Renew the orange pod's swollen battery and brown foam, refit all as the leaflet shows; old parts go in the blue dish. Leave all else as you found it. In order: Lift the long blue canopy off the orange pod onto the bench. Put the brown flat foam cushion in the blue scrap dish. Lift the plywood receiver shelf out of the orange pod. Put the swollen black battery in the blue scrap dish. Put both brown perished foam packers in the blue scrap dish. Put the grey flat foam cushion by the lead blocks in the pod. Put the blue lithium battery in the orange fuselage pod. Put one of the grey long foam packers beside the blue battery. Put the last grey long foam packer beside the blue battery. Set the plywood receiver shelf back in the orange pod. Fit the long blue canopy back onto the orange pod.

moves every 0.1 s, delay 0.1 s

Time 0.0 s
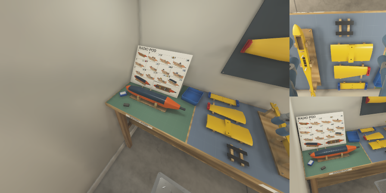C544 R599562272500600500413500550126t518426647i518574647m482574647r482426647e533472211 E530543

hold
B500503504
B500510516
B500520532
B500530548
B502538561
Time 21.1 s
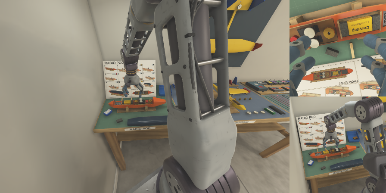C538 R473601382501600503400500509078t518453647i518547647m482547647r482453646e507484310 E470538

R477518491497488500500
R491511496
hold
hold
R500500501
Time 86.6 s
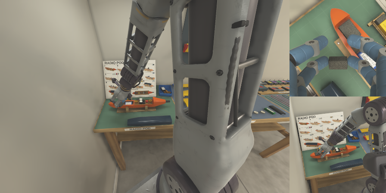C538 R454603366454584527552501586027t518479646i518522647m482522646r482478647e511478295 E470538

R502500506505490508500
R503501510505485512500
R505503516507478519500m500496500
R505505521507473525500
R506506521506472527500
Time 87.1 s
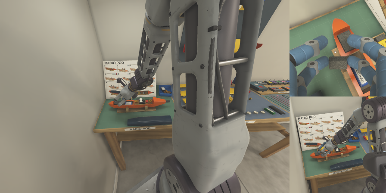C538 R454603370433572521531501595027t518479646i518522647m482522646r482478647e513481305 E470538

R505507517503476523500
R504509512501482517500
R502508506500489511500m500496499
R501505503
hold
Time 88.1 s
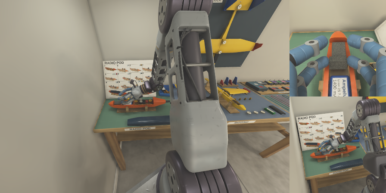C538 R456605377409542495495500600027t518479646i518522647m482522646r482478647e518497334 E470538

R499509500
R499512501
R499510500r500503499
R500507500
Rm500497500r500503500
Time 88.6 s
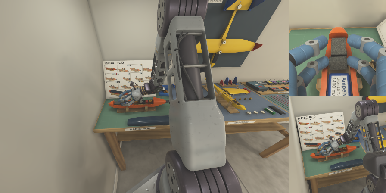C538 R455610377409542494494500600027t518479646i518522647m482522646r482478646e517500337 E470538

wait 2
Rt500499500
Rt500495500i500504500m500501499r500499500
Rt500492500i500508500m500506499r500494500
Rt500491500i500509500m500510499r500490500
Rm500509500
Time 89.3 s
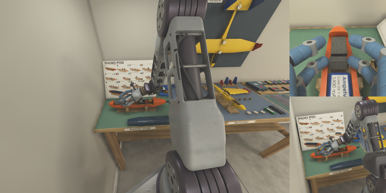C538 R455610377409542494494500600035t518474646i518525647m482524646r482476647e517500337 E470538

Rm500505501
hold
hold
R502488502500501497500
R505477504500504491500t500501500i500498500m500498500r500502500
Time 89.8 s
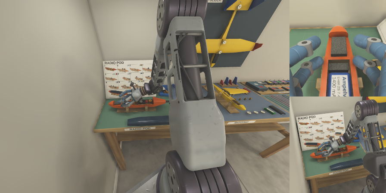C538 R455610377409542494494500600048t518468646i518532647m482532647r482468647e517500337 E470538

R512474509500509479500t500505500i500495500m500495500r500505500
R518481515499514468500t500508500i500495500m500495500
R521487517498515465500t500505500i500495500m500495500r500505500
R519492517497515467500t500504500i500495500m500495500r500505500
R517496516496514470500t500503500i500495500m500495500r500505500
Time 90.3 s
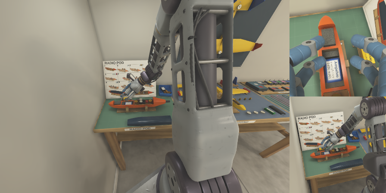C538 R462601383431572506510501599036t518475646i518527647m482527647r482473647e517486317 E470538

R516496515495513472500i500495499m500495499r500504499
R515499515493512472500t501500500i500499500m500499500r500501500
R516502516492513471500t501500500i500499500m500499500r500501500
R518506518489515468500t500504499i500494499m500494499r500506499
R522513521486517465500t500501500i500500501m500499500r500501500
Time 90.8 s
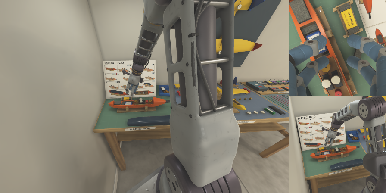C538 R472601390476597507532501595029t519477646i518522646m482522647r482477646e511485313 E470538

R523526522483518464500i500501500m500501500
R521538520484516468500
R514541512488511479500
R507535504494505490500i500501500
R502520500
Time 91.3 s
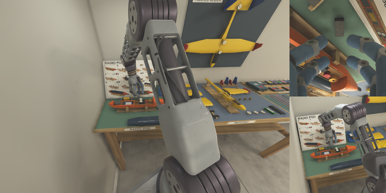C538 R483613399526595483556500583027t519478646i518521646m482521646r482479646e497504336 E470538

hold
R500500500500500500500
hold
hold
R500505500500499500500
R500512500500498500500
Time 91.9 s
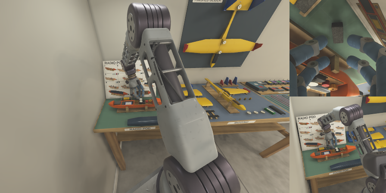C538 R484619399528594481557500582027t519478646i518522646m482522646r482479646e496507339 E470538

R500517501
R500518501500498500500
R500514500
hold
hold
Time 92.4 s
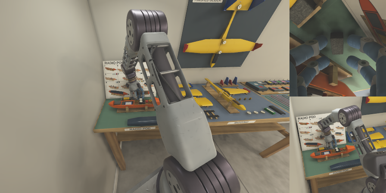C538 R484625400528594481554500584027t519478646i518522646m482522646r482479646e495510342 E470538

R500501500t500503500i500497500m500497500r500503500
Rt500504500i500496500m500496500r500504500
Rm500496500r500504500
Rt500504500i500496500m500496500r500504500
Rt500504500i500496500m500496500r500504500
Rt500504500i500496500m500496500
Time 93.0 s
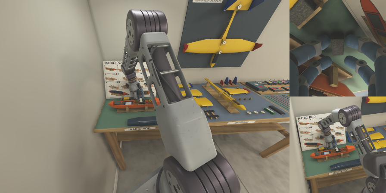C538 R484626400528594482554500584019t519483646i518518646m482517646r482484646e495510342 E470538

Rt500501499i500497499m500497499r500502499
Rt500504498i500492497m500493497r500507497
Rt500508497i500488496m500489496r500511496
Ri500488496m500490496r500510496
Rt500509497
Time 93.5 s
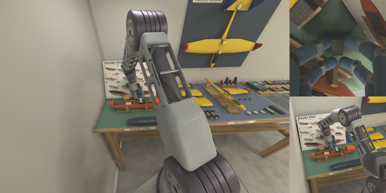C538 R484626400528594481554500584013t519485646i518514646m482507643r482493643e495510342 E470538

Rt500508498i500491497m500497499r500503499
Rt500504499i500495499m500501501r500499501
Rt500502499i500497499m500503501r500497501
Rt500503499i500496499m500501501r500499501
R500498500t500502499m500501500
R499487499500501499500i500497499m500501500r500499500
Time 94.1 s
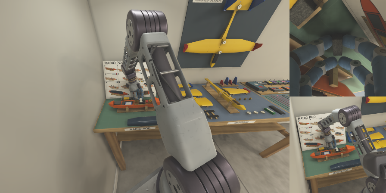C538 R484625400528594481555500584012t519486646i518514646m482508644r482492644e495510342 E470538

R498475497500502499500t500503499i500496499m500500501r500501500
R494464491500505500500
R490462483500508500500m500499500
R484466474500512500500
R480475467500516500500
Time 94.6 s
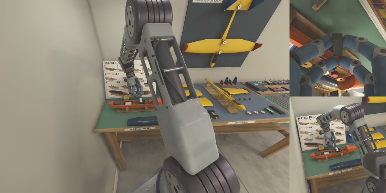C538 R480610393527594479563500577011t519486646i518514646m482508645r482492644e496502333 E470538

R478483463500519500500
R477489461499520500500
R476495460499520500500
R476500459499520500500
R476504459500520501500
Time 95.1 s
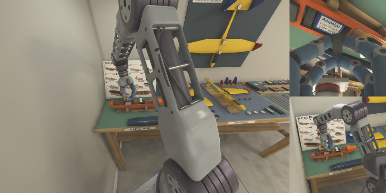C538 R469605376519594472583499555011t519486646i518514646m482508645r482492644e495496325 E470538

R476509460500519501500
R477514462500518501500t500504499i500494498
R479522465499517500500
R484531472499514500500
R488538480500510500500t500503499i500496498
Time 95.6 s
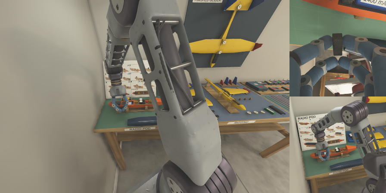C538 R457612356509594467597499526011t519487646i518514646m482508645r482492644e492492318 E470538

R494536489500506501500m500501500r500499500
R497528495m500499500r500500501
R499516499t500504499i500494499r500501500
R500506500t500503499i500496499m500500501r500501500
Rm500501500r500499500
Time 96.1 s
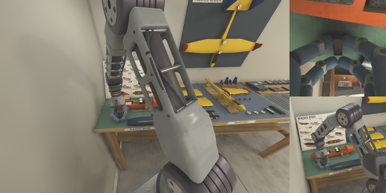C538 R455625352506594466598500519011t519487646i518514646m482508645r482492645e487497322 E470538

Rr500499500
hold
Rt500501500i500498500
Rt500499500i500501500r500501500
Rr500500499
Rt500499500i500501500m500501501r500499500
Rt500499500i500501500m500502501
Rt500498500i500502500r500497501
Rt500494500i500506500m500506500r500493501
Rt500491500i500509500m500510501r500489501
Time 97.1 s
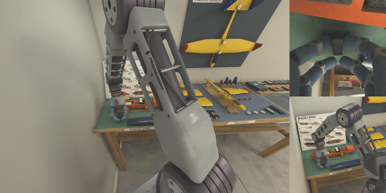C538 R455625352506594466598500519016t519484646i518516646m482510645r482490645e487497322 E470538

Rt500494500i500507500m500510501
Rm500507501r500494501
Ri500502501r500497501
Rt500501501i500500501r500498501
Rt500502500i500497500m500497499r500503499
Rt500506498i500492497m500492497r500508497
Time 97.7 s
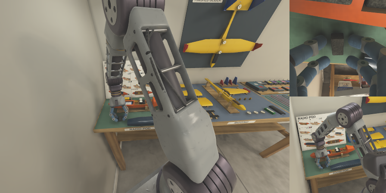C538 R455625352506594466598500519029t519478647i518523647m482521646r482480646e487497322 E470538

Rt500503499i500495499m500496499r500504499
R500498500t500499501i500502501m500504501r500496501
R500489500500499500500
R499482500501494500500
R496484499504481501500t500499500
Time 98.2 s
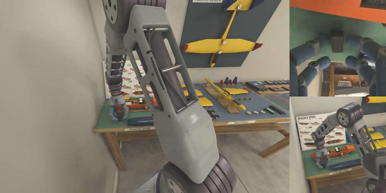C538 R455622352507594467598500522027t519479647i518521647m482521646r482479646e488495320 E470538

R494492499507469503500t500498500i500502500m500502500r500497500
R494497498508461504500t500495500i500505500m500506500r500494500
R494498499508459505500t500492500i500508500m500509500r500491500
R494499498507459506500t500490500i500510500m500510500r500490500
R494500498506459507500i500508500
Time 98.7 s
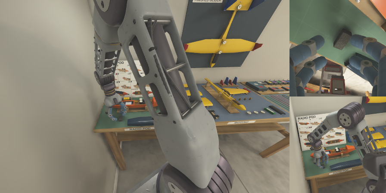C538 R452620352515598487565500576043t519470647i518529647m482530646r482470646e487491311 E470538

R495500499504459508500m500504500
R495500499503459508500
R496500499502460509500
R496500499501462508500
R497500500500470507500
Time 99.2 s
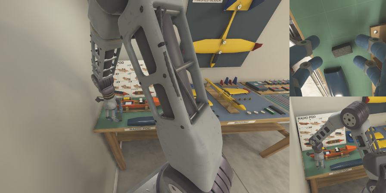C538 R450620352506600499508500600051t519466647i518534647m482533646r482467646e489488307 E470538

R498501500500479505500
R499501500500489503500
R499500500
hold
hold
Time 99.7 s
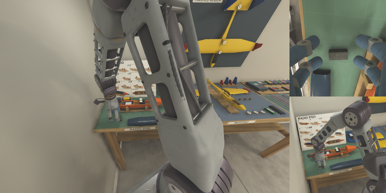C538 R449620352500600500482500598051t519466647i518534647m482533646r482467646e491487306 E470538

R500501500
R501507500
R502514500500499500500
R502517500
R501516500
R500510500
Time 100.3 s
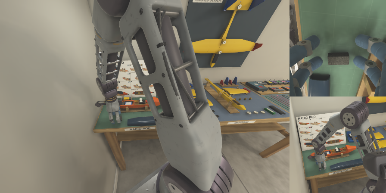C538 R449625352500600500481500598051t519466647i518534647m482533646r482467646e489489308 E470538

hold
hold
Rt500502500i500498500m500499500r500501500
Rt500506500i500495500m500495500r500505500
Rt500509500i500491500m500492500r500508500
Rt500506500i500494500m500490500r500510500
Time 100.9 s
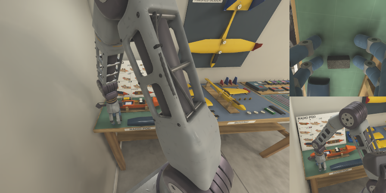C538 R449627352500600500481500598044t519470647i518531647m482531646r482469646e488490309 E470538

Rt500506500i500495500m500495500r500505500
Ri500495500m500496500r500504500
Rt500503499i500495499m500496499r500504499
Rt500505498i500491497m500490497r500510497
Rt500507497i500489496m500487496r500513496
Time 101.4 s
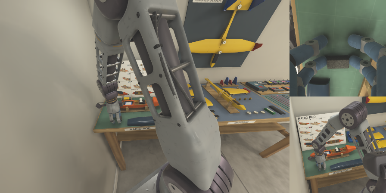C538 R449627352500600500481500598027t519478646i518522646m482525647r482475647e488490309 E470538

Ri500492497
Ri500496499
Rt500494503i500508504m500499501r500502501
Ri500509504m500499501
Rt500495502
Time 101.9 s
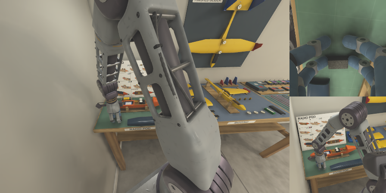C538 R449627352500600500481500598020t519481646i518517645m482523647r482477647e488490309 E470538

hold
R500494501m500497500r500503500
R500482501
R503466504499501504500
R509451508498501510500m500496499r500503499
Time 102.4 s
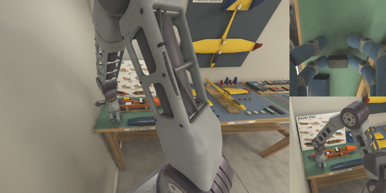C538 R449622352500600500481500598027t519478647i518522647m482523647r482477648e489489308 E470538

R517450515496502518500
R523461521494503526500r500504499
R527475527493504531500r500504499
R528486529495504534500
R527495529496504534500m500496498r500504498
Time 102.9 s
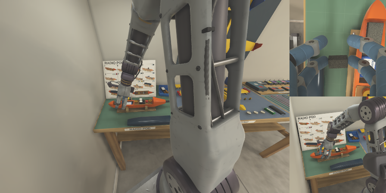C538 R458603362461592494486501599027t519478647i518522647m482523647r482477647e508481302 E470538

R528502530496504536500
R530504532496504539500m500496498
R528507530497504536500
R522511523498503528500m500496499r500504499
R512511513499502518500
